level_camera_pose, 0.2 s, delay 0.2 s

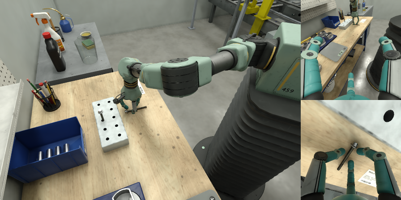R -94 650 553, -5 100 -2, -35 0 94, 34, tips 0 -25 146, 22 13 146, -22 13 146. L 438 437 74, -75 35 56, 45 -34 82, 142, tips 0 82 147, 71 -41 147, -71 -41 147. Camera 672, 0 73 68, 100 0 0
R477663388495600498465500594034t500500500i500500500m500500500 L610609268425535556545466582142t500500500i500500500m500500500

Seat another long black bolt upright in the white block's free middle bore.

R476665388495600498465500594033t500502500i499499500m502499500
